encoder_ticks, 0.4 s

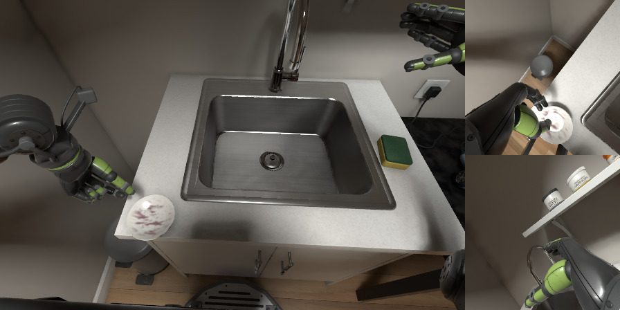R joints 24 35 22 110 -87 63 -141, 490 -278 504, 24 96 -12, 93 -19 32, 96, tips 15 -12 123, 21 106 124, 4 106 125, -13 107 122, -28 104 102. L joints 71 80 -74 135 -94 85 -52, 314 250 248, -13 -63 -76, -25 -72 65, 24, tips 15 -27 124, 24 -66 125, 6 -66 125, -10 -40 66, -22 -39 59. Torso joints 467. Camera 96 4 687, 60 3 -80, 5 -100 0
2323,2444,2302,3295,1054,2761,441,96,15,-12,123,21,106,124,4,106,125,-13,107,122,-28,104,102,2852,2957,1201,3582,974,3016,1462,24,15,-27,124,24,-66,125,6,-66,125,-10,-40,66,-22,-39,59,467

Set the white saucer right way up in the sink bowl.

2324,2444,2300,3293,1053,2761,440,96,15,-12,123,21,106,124,4,106,125,-13,107,122,-28,104,102,2840,3004,1199,3588,997,3012,1445,24,15,-27,124,24,-67,125,6,-66,125,-10,-40,66,-21,-39,59,467
